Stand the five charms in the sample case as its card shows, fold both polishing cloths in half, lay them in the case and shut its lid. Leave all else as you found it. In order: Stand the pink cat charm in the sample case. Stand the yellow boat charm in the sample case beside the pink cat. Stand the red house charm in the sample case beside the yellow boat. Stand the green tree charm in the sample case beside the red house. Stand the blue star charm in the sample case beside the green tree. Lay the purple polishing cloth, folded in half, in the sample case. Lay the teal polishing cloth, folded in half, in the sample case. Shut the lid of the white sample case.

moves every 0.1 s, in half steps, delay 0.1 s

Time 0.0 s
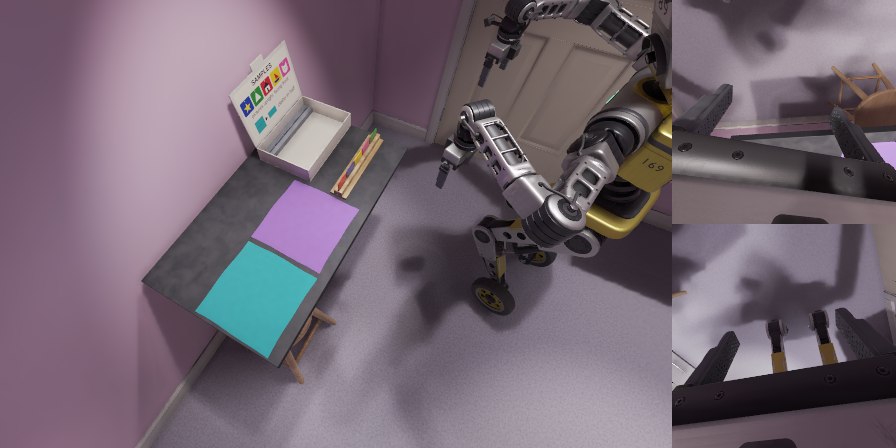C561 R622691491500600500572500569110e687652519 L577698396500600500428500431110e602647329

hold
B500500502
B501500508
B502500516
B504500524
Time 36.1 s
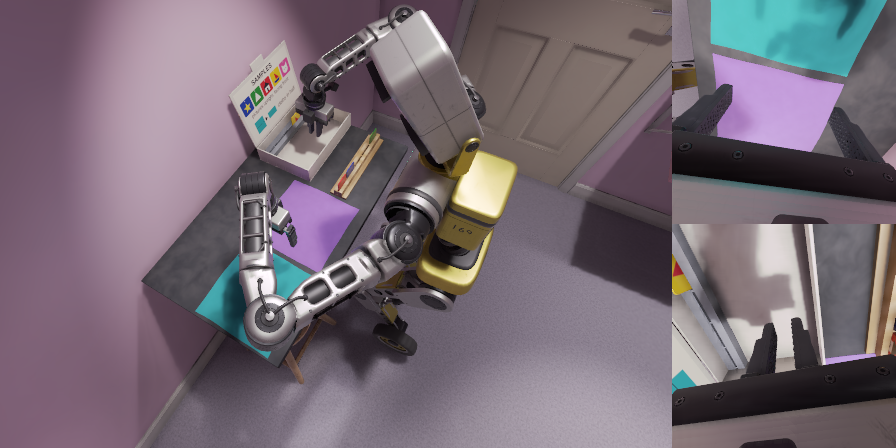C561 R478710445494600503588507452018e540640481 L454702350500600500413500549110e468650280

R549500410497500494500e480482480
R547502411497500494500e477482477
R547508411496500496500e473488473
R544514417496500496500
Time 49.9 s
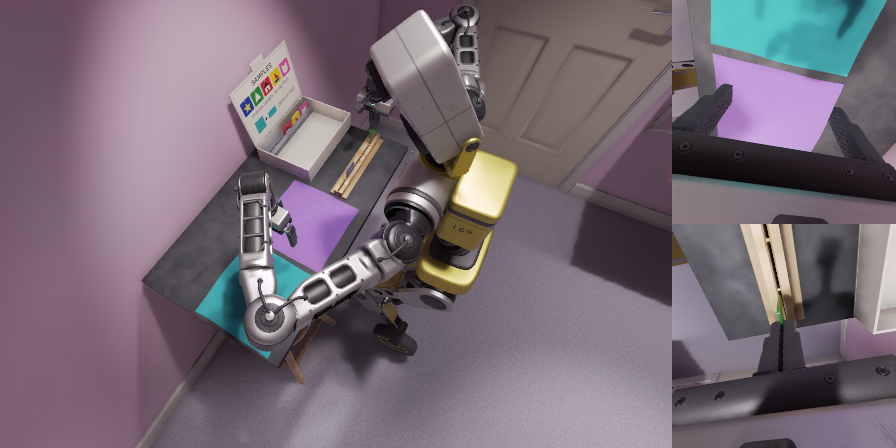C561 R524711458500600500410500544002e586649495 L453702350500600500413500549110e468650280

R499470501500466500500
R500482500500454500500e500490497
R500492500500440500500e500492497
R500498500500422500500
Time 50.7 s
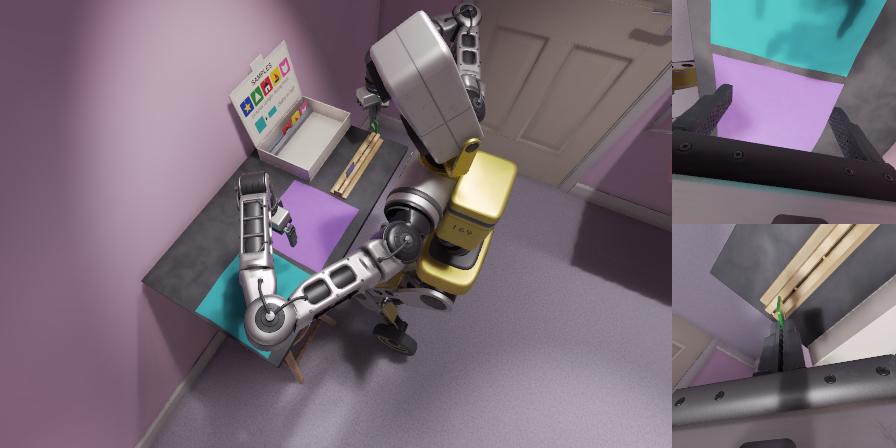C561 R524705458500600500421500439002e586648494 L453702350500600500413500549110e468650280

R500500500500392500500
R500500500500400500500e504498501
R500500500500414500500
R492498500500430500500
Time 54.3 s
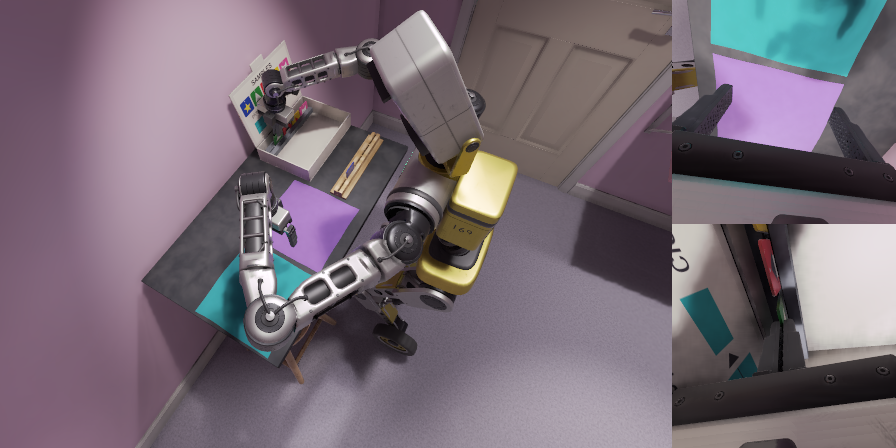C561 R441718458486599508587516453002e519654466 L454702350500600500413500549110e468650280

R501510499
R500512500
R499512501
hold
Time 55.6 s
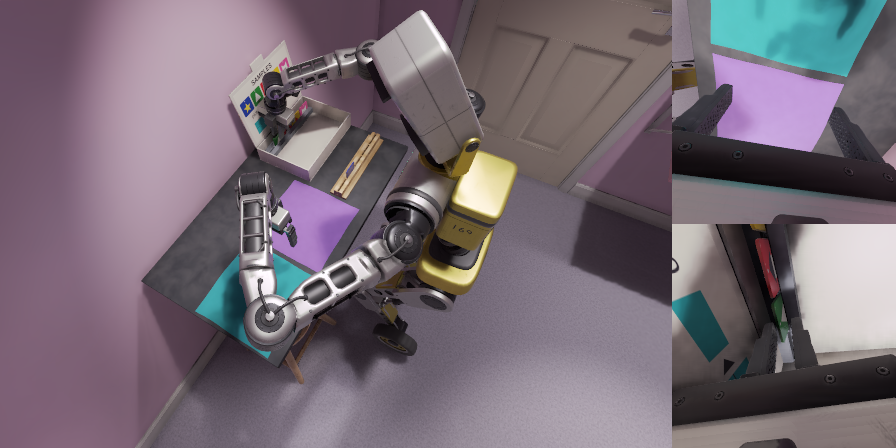C561 R441719458486599507587516454018e519655466 L453702350500600500413500549110e468650280

R535456482499502499500
R554462469499502496500
R572480457497500494500
R584494451496500493500
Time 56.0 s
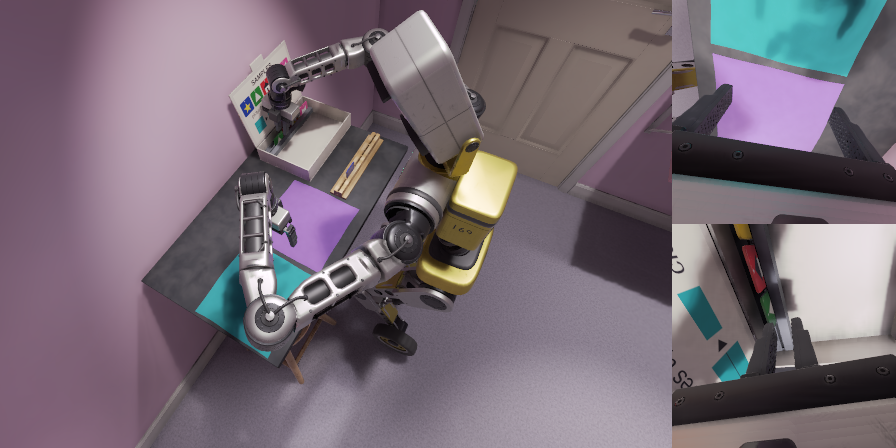C561 R449711454487599507587514453018e524649471 L454702350500600500413500549110e468650280

R588498450496500493500e539476529
R587500448496500493500
R587500448496500493500
R587498448496500490500
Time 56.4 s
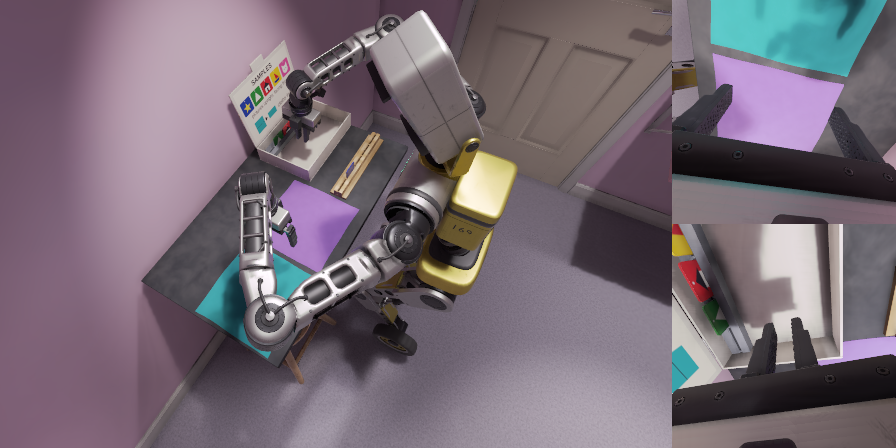C561 R467710443492600504588510453018e533644477 L454702350500600500413500549110e468650280

R587498448496500490500
R587502448496500493500
R585508450496500493500
R579514452e510492504
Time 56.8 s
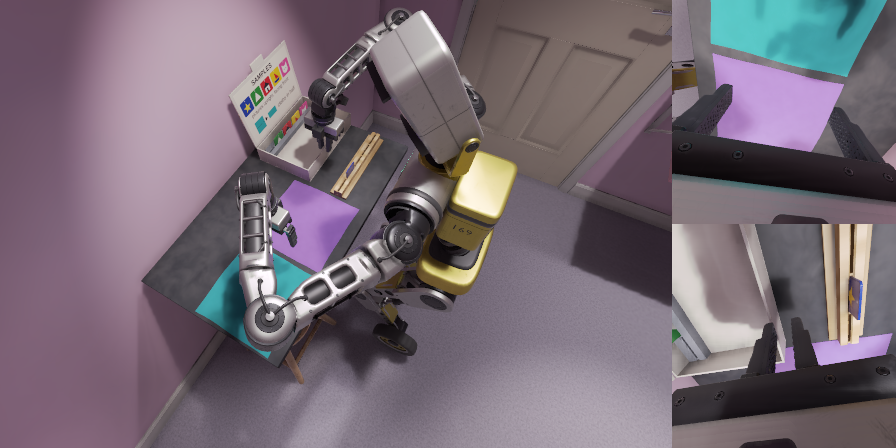C561 R489710430497600501588503453018e539642481 L453702350500600500413500549110e468650280

R568520458497500497500e506496503
R554522469
R537520478
R521514487500500497500
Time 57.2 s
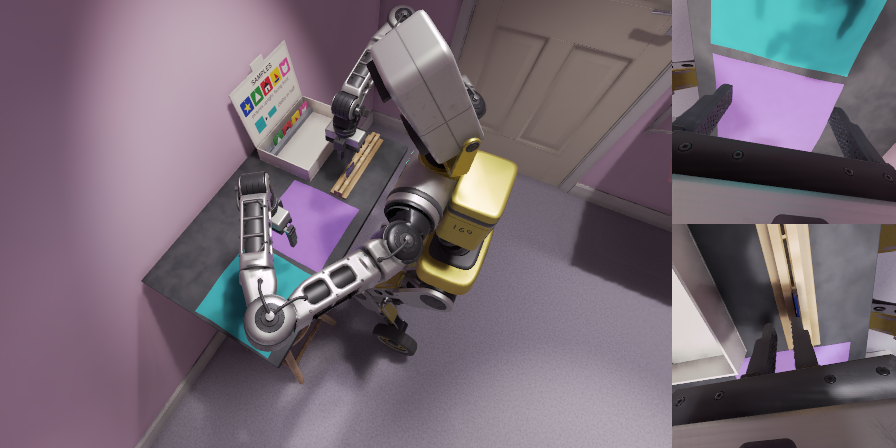C561 R503714422499600500588501453018e540642482 L454702350500600500413500549110e468650280

hold
hold
hold
hold
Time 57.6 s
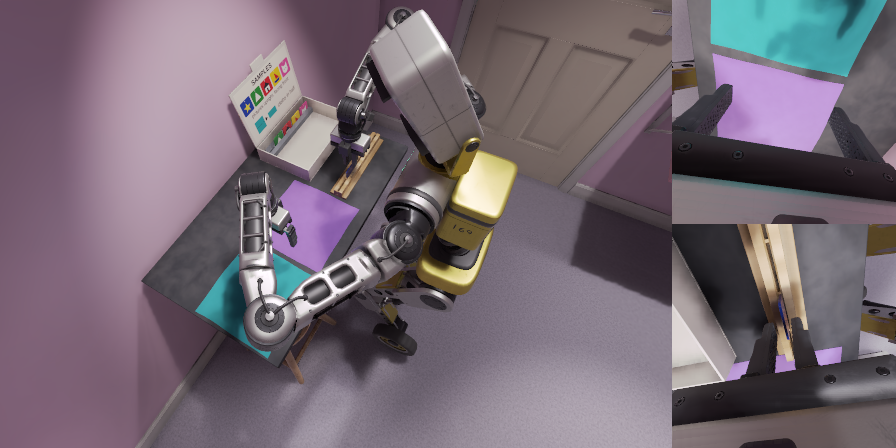C561 R504716421500600500588500453018e539642482 L454702350500600500413500549110e468650280

hold
hold
hold
hold
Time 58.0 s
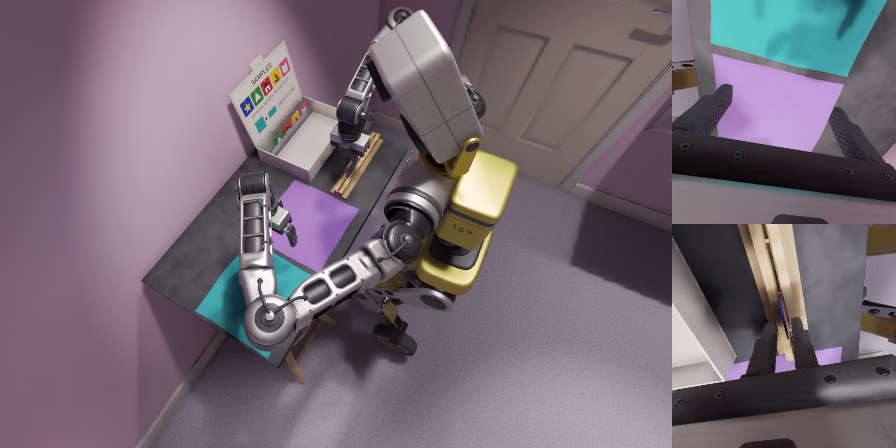C561 R504715421500600500588500453018e539642482 L453702350500600500413500549110e468650280

hold
hold
hold
hold
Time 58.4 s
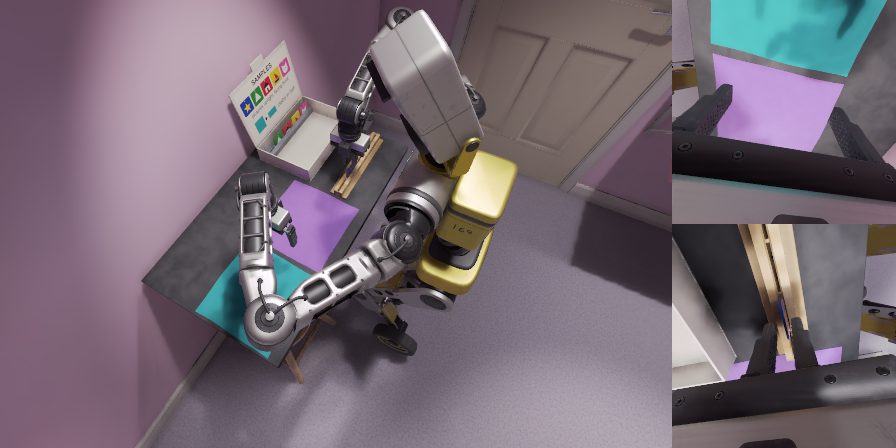C561 R504715421500600500588500453018e539642482 L453702350500600500413500549110e468650280

hold
hold
R501512499
R503522497
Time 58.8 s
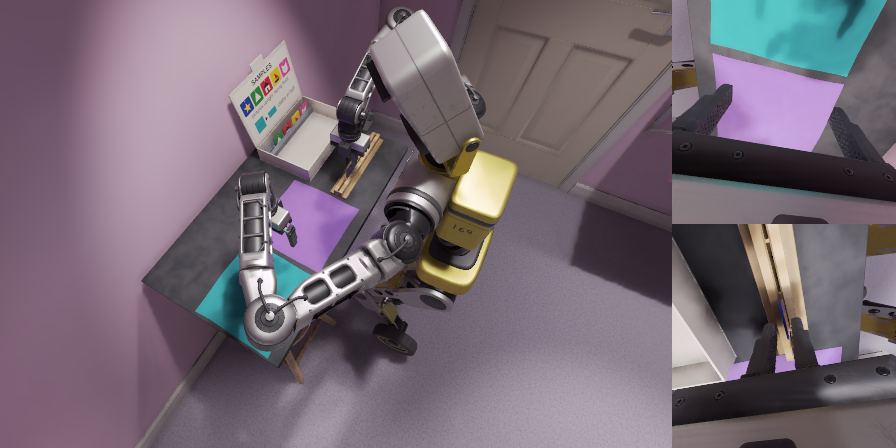C561 R504715421500600500588500453018e539642482 L453702350500600500413500549110e468650280

R503526497
R501522499
R500514500500502500500
hold
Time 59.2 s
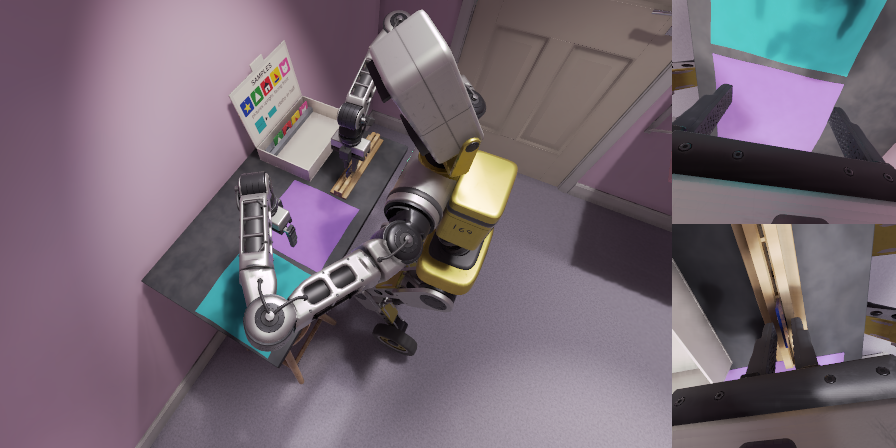C561 R505721421500600500588500453018e538645481 L453702350500600500413500549110e468650280

R500500500
R500500500500500500494
hold
R500500500500500500496
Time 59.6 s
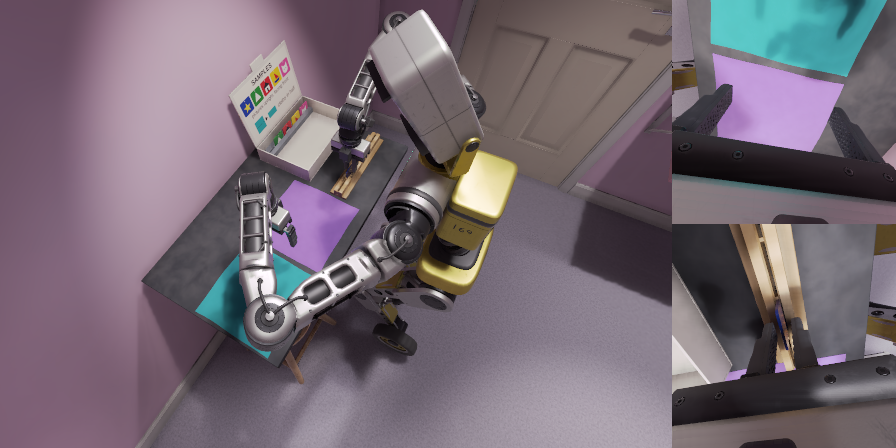C561 R505721421500600500588500452012e538645481 L453702350500600500413500549110e468650280

hold
R500500500500500500497
hold
R500498500
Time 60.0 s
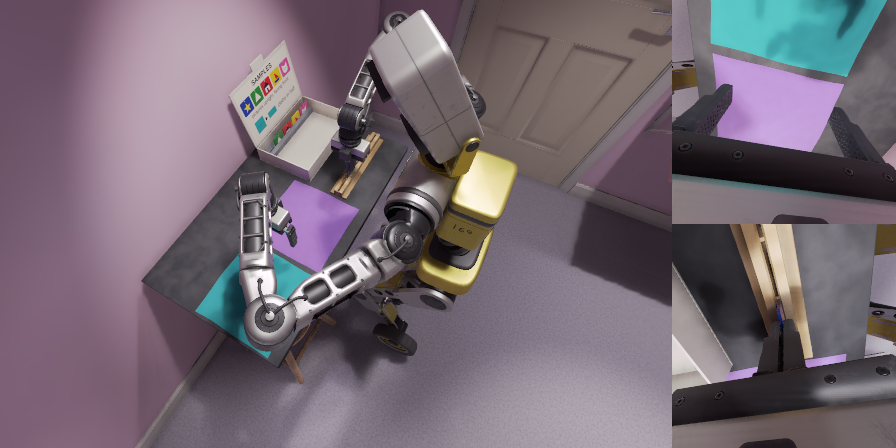C561 R504721421500600500588500452002e538645481 L453702350500600500413500549110e468650280

R500486500
R500474500
R500466500e510476499
R500462500
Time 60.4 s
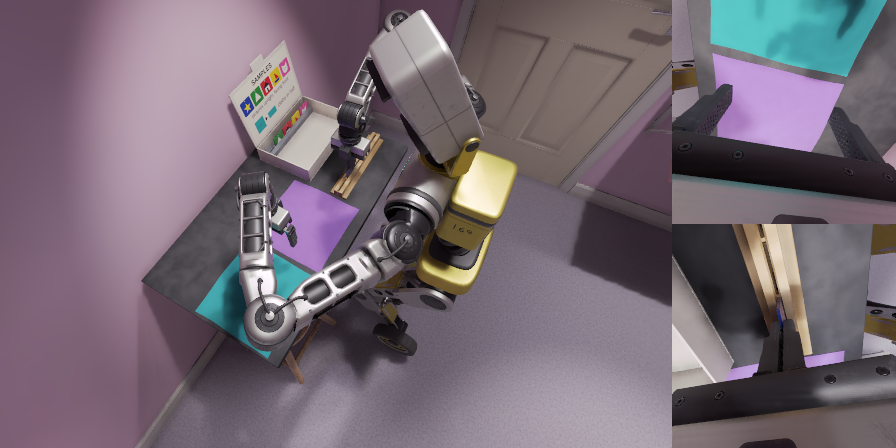C561 R505717421500600500588500452002e539642481 L454702350500600500413500549110e468650280

R500456500500510500500
R500454500500522500500
R500464500500532500500
R500474500500540500500
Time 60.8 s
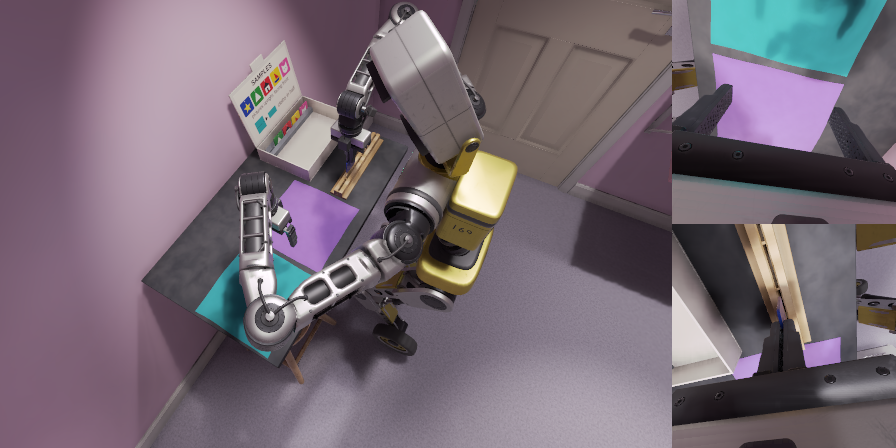C561 R505709421500600500584500445002e541638481 L453702350500600500413500549110e468650280

R500486500500560500500
R500496500500580500500e504480493
R500502500500596500500
R500500500500604500500
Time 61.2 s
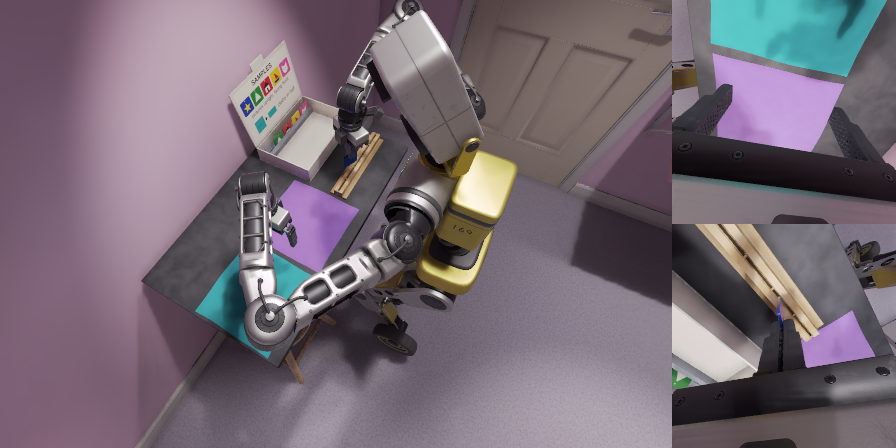C561 R504705421500600500544500410002e543634480 L453702350500600500413500549110e468650280

R500500500500608500500e504476490
R500500500500610500500
R500500500500608500500
R500500500500606500500
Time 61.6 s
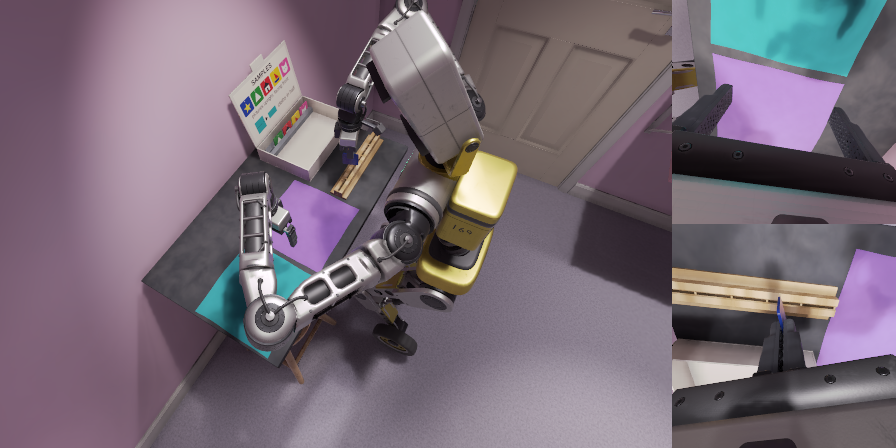C561 R505705421500600500465500406002e543629478 L453702350500600500413500549110e468650280

R500500500500602500500e504474487
R499500501500592500500
R486498506500570500500
R469494511500550500500
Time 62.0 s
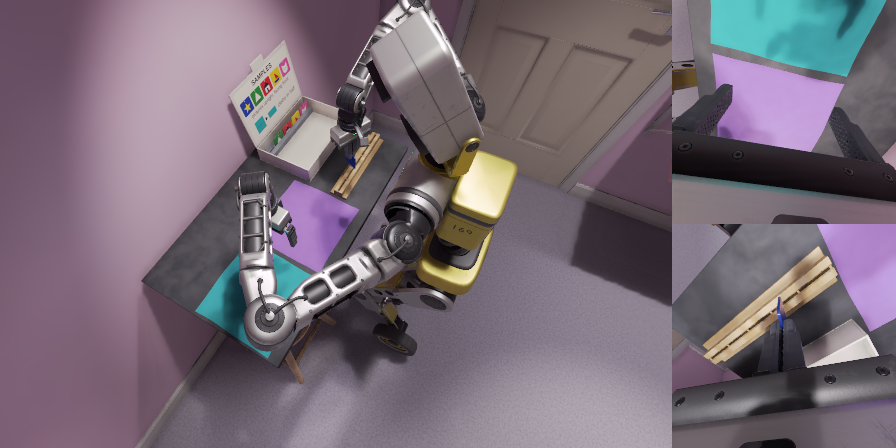C561 R504705421500600500412500453002e544625475 L454702350500600500413500549110e468650280

R445492518500540500500
R426492525500538500500
R416494529500538500500
R411494532500538500500
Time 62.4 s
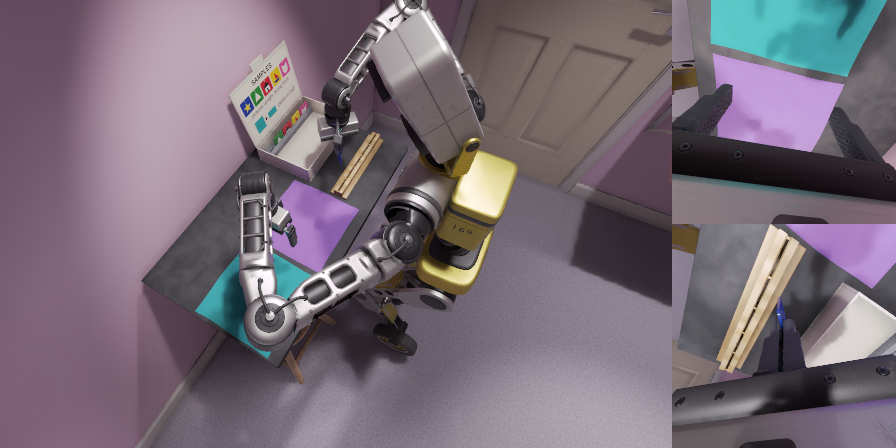C561 R491704426500600500402500483002e539626473 L454702350500600500413500549110e468650280

R409498533500536500500
R409502531501536501500
R411508532503536506500
R411512532504534510500e461514469
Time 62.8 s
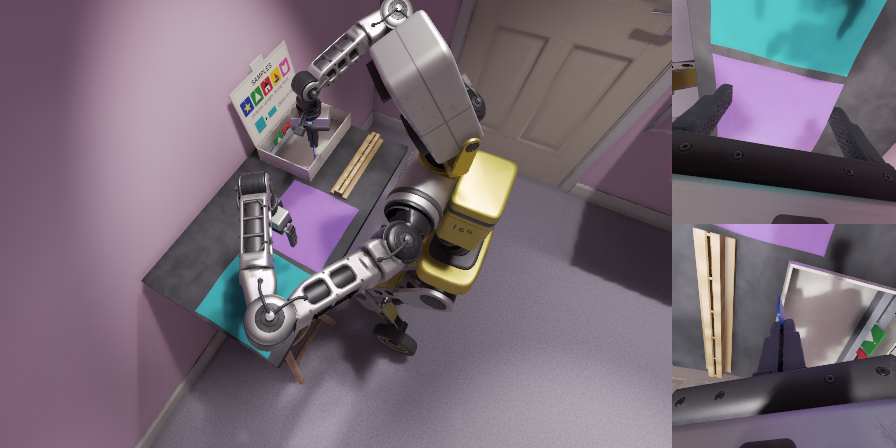C561 R471704432500600500401500511002e530630467 L453702350500600500413500549110e468650280

R414516532506532514500
R416520529507530516500
R418522528506528517500
R423522528506524517500
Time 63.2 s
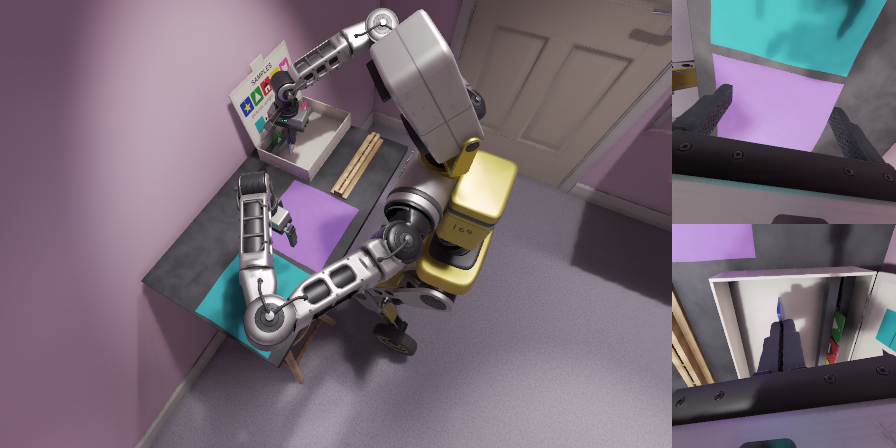C561 R452707439491600505407490534002e521635460 L454702350500600500413500549110e468650280

R440516522504520516500
R460510514504514513500
R479504507503506509500
hold
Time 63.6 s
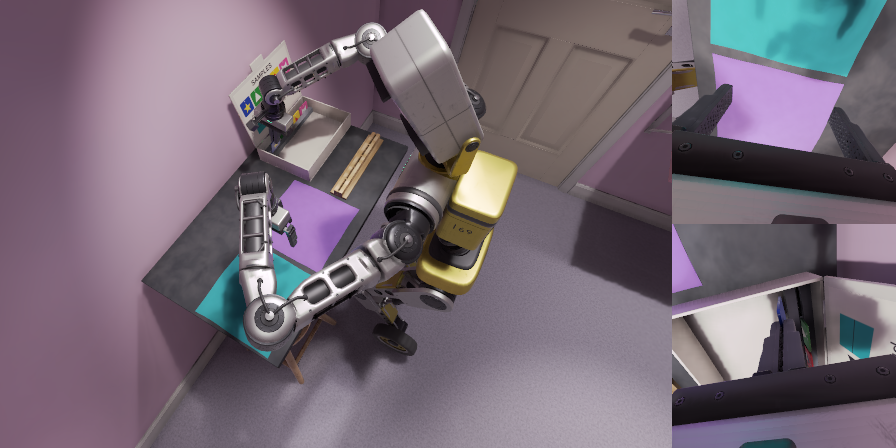C561 R441710443483598510413480546002e518638457 L454702350500600500413500549110e468650280

hold
hold
R493506504500502500500
R486512508499502499500
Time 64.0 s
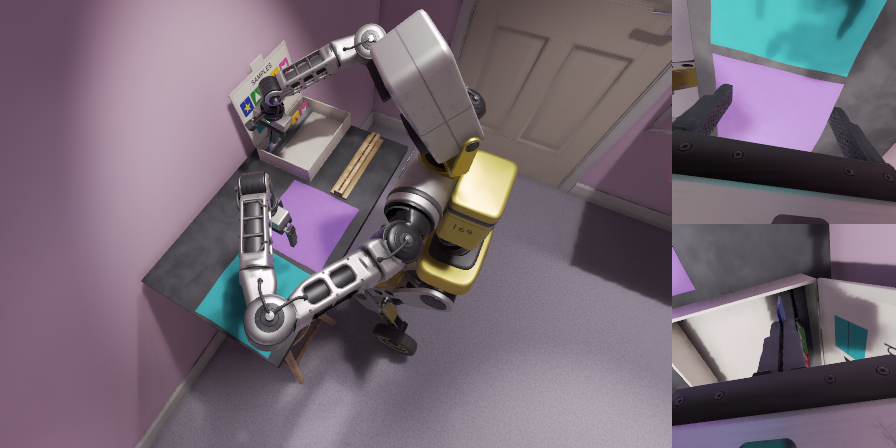C561 R440711443482598510414479546002e518638457 L454702350500600500413500549110e468650280

R479520510497500494500
R476522513496500493500
R482522510
R491518506499500499500
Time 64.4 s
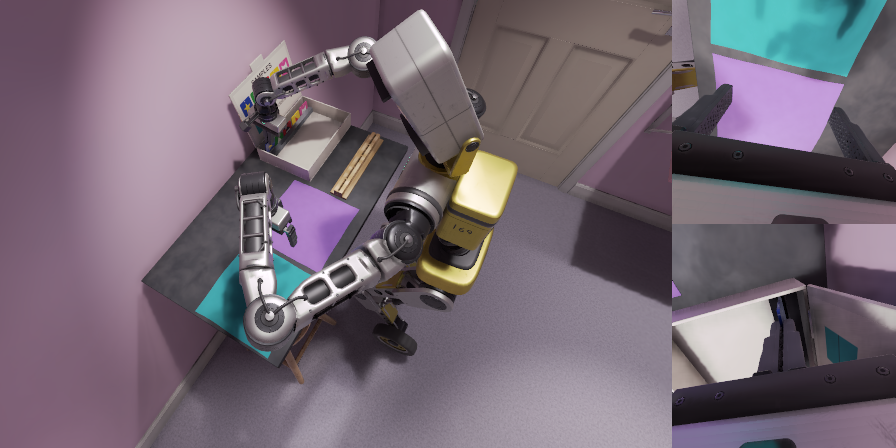C561 R436716446486599507413484547002e513646453 L453702350500600500413500549110e468650280

R497514500
R500512500
R499508501
R499506501
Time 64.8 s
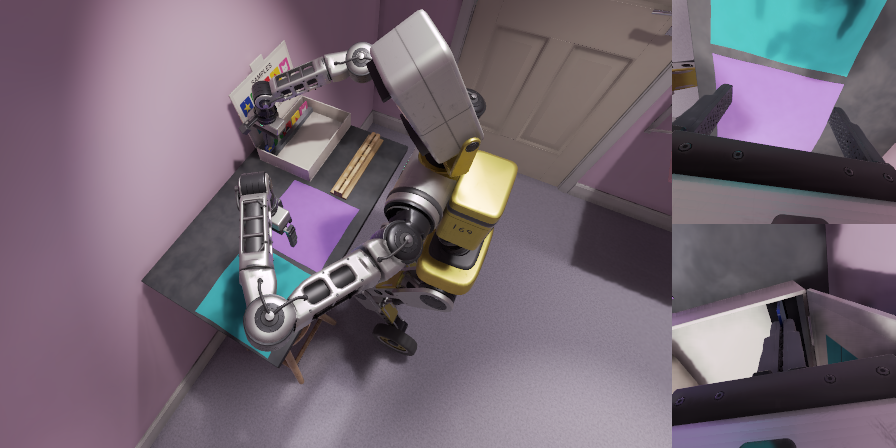C561 R435718446486599507413484547002e513648453 L453702350500600500413500549110e468650280

R500506500
R501506499
R500508500
hold
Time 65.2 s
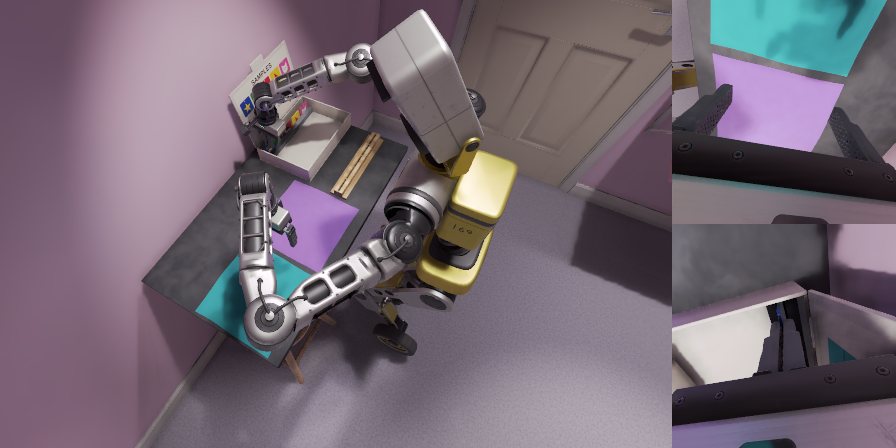C561 R435719446486599507413484547002e512649453 L453702350500600500413500549110e468650280

R500502500
hold
hold
hold
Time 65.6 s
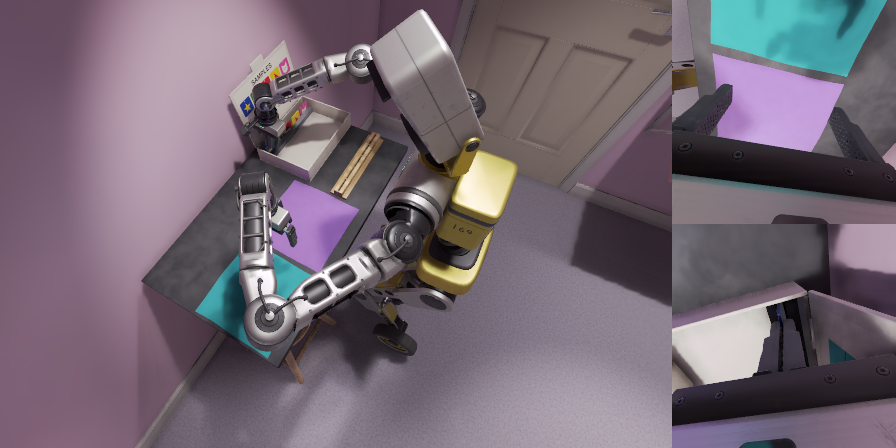C561 R435720446486599507413484547002e512649453 L453702350500600500413500549110e468650280

R500500500500500500516
hold
hold
hold
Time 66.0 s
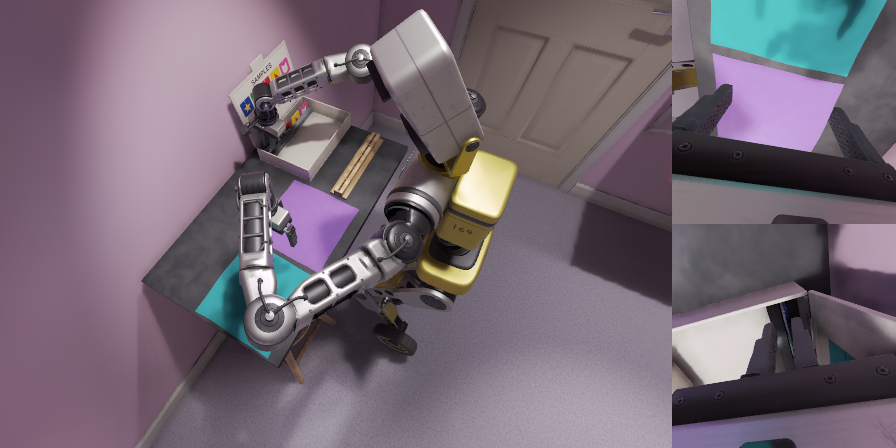C561 R435720446486599507413484547018e512649453 L453702350500600500413500549110e468650280

R503492500
R506478497
R517466486499494496500 L500502500500500500492
R536458470499484490503 L501506501
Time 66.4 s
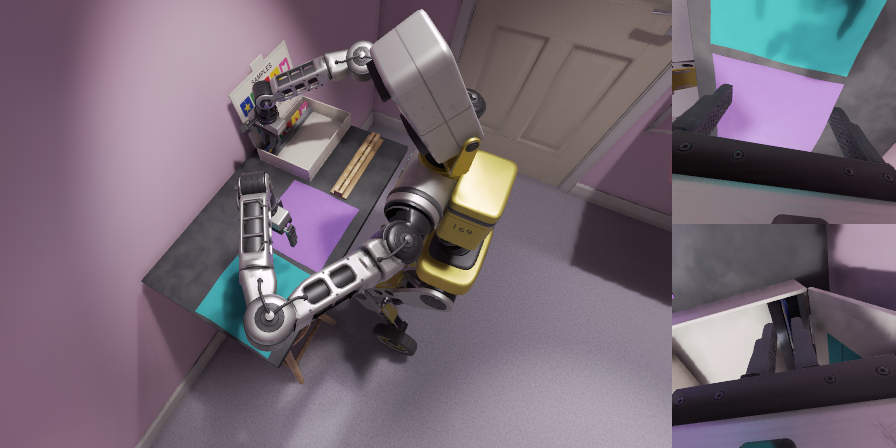C561 R437715445487599507412485546018e514646454 L453702350500600500413500549102e468650280

R551464452496476487507 L503510503500500500482
R564480437496474487500 L504514507
R573494428494474486505 L504516507500500500483
R574498427494474486500 L504518507
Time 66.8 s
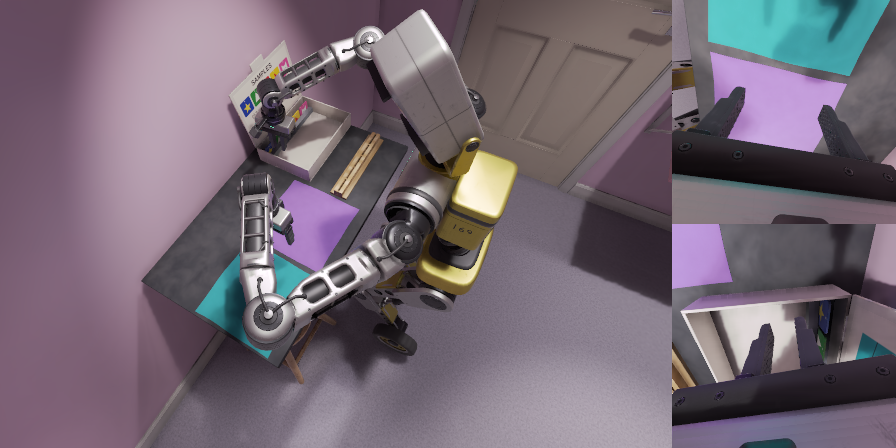C561 R450710432495600502404495528030e518638457 L454705352500600500413500549067e467651281

R573498425496472490504 L504518507500500500484
R570500425497466494500 L504520507
R570504428499462499503e511472494 L504522507500500500490
R570510428500462500500e507476490 L504524507e496498507
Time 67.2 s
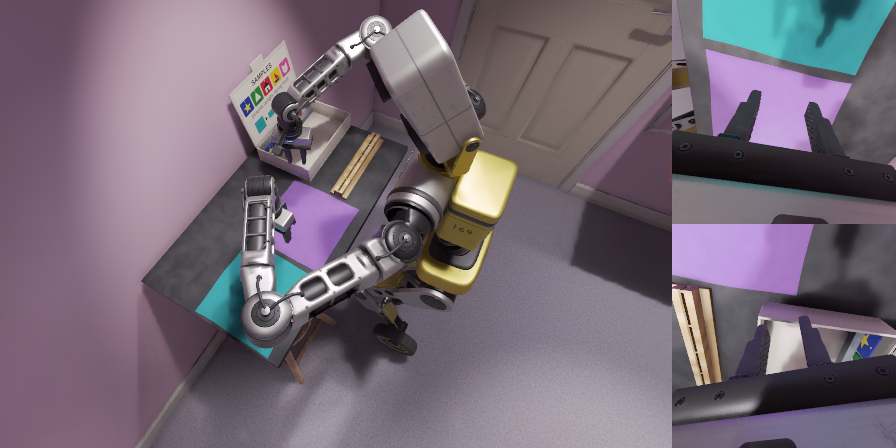C561 R466711416499600500400499504037e521632457 L455709353500600500413500549041e466652282

R567516431499462499500 L504524507500500500497
R560520438499462499500 L504522507
R547518454500462500500 L504522504
R531514466500462500500 L501516501
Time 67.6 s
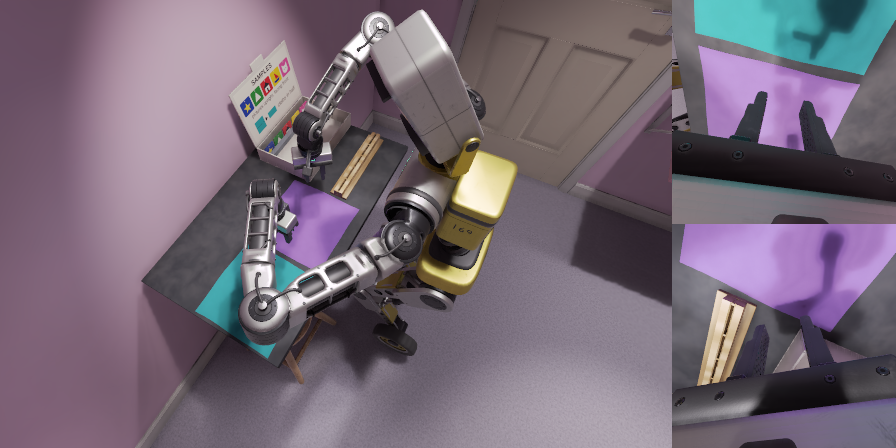C561 R479714403499600500403500475037e520631455 L456714355500600500413500549038e465652283

R518510482499452499500 L500508503
R507504493499436499500
R501500499500418500500 L500500500
R500500500500404500500
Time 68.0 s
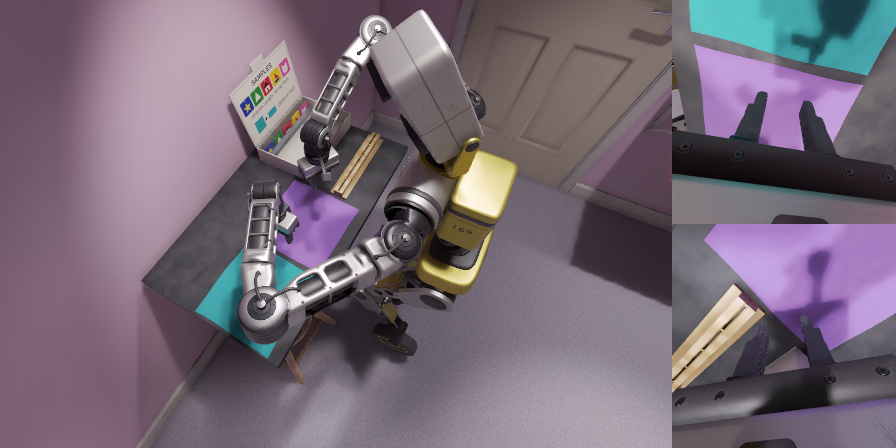C561 R482715401500600500426500433037e519634456 L456715355500600500413500549038e465653284

R500500500500394500500
R499500501500392500500
R500500500500392500500
R500500500500392500500e499514507
